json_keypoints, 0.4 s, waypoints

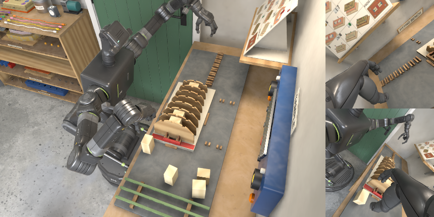R 379 -276 228, 0 0 -100, -1 100 0, 67, tips 15 5 125, 24 88 126, 7 88 125, -10 40 66, -22 39 60. L 452 400 242, -2 3 -100, -100 0 2, 62, tips 15 -8 124, 24 -85 126, 7 -85 126, -10 -40 66, -21 -39 59. Base. Camera 755 -819 1071, -30 58 -76, 92 37 -8
{"right": {"points": [379.4, -275.5, 348.0, 379.3, -319.7, 228.2, 378.7, -232.2, 227.9], "thumb": [15.5, 5.3, 124.8], "index": [24.2, 87.7, 125.5], "middle": [6.9, 87.9, 125.5], "ring": [-9.7, 39.7, 65.9], "little": [-21.5, 38.9, 59.5]}, "left": {"points": [453.7, 395.5, 362.4, 410.8, 399.6, 243.1, 492.7, 399.6, 241.8], "thumb": [15.2, -8.0, 124.3], "index": [24.0, -84.7, 125.6], "middle": [6.6, -85.0, 125.6], "ring": [-10.0, -40.4, 66.2], "little": [-21.4, -38.5, 59.0]}, "base": [0.0, 0.0, 0.000]}

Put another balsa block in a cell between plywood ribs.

{"right": {"points": [378.3, -275.9, 239.6, 378.5, -319.0, 119.4, 377.2, -231.8, 119.8], "index": [24.2, 87.9, 125.5], "middle": [6.8, 88.0, 125.5], "ring": [-9.8, 39.8, 66.0], "little": [-21.3, 38.9, 59.5]}, "left": {"points": [453.6, 395.3, 362.4, 410.5, 399.5, 243.1, 492.8, 399.6, 241.8], "thumb": [15.4, -8.1, 124.4], "index": [24.0, -84.9, 125.6], "middle": [6.6, -85.2, 125.7], "ring": [-10.0, -40.5, 65.5], "little": [-21.2, -38.6, 58.9]}, "base": [-0.1, 0.0, 0.000]}
